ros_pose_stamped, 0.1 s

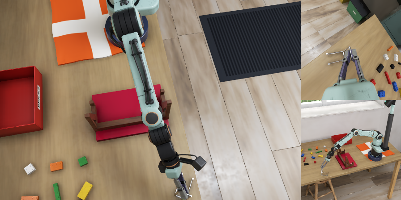R 646 72 101, 67 23 -70, 72 -43 55, 5. Camera 679 -30 858, -39 7 -92, 18 98 0
pose: {position: {x: 0.6461, y: 0.0716, z: 0.1006}, orientation: {x: 0.759, y: 0.525, z: 0.371, w: 0.103}}
gripper: {position: 0.0048}

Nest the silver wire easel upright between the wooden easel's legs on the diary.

pose: {position: {x: 0.6294, y: 0.0644, z: 0.1341}, orientation: {x: 0.755, y: 0.532, z: 0.372, w: 0.100}}
gripper: {position: 0.0000}
